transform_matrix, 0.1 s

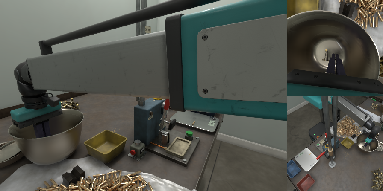R 72 863 24, 0 0 -100, -100 0 0, 4. Camera -134 332 380, 80 51 -31, 54 -84 2
matrix: 0.002 -1.000 0.002 0.072 -1.000 -0.002 -0.001 0.863 0.001 -0.002 -1.000 0.024; gripper: 0.004

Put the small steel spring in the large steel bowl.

matrix: 0.002 -1.000 0.002 0.072 -1.000 -0.002 0.000 0.864 0.000 -0.002 -1.000 0.022; gripper: 0.000
